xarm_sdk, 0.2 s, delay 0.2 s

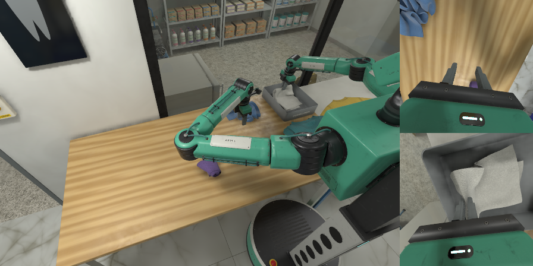R 794 -227 88, 6 0 -100, -100 0 -6, 7. L 474 263 220, -1 -10 -100, -100 0 1, 46. Base. Camera -215 689 990, 64 -18 -74, -30 -95 -2
right.set_servo_cartesian([794.2, -227.3, 88.1, -176.4, -0.2, -89.8])
right.set_gripper_position(57)
left.set_servo_cartesian([474.5, 263.4, 220.3, 179.6, -5.6, -89.7])
left.set_gripper_position(356)
base.move(0.0, 0.0, 0.0)

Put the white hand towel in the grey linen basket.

right.set_servo_cartesian([802.5, -227.3, 74.9, -175.6, -0.2, -89.7])
right.set_gripper_position(40)
left.set_servo_cartesian([474.7, 263.5, 220.2, 179.6, -5.6, -89.7])
base.move(0.0, 0.1, 0.0)
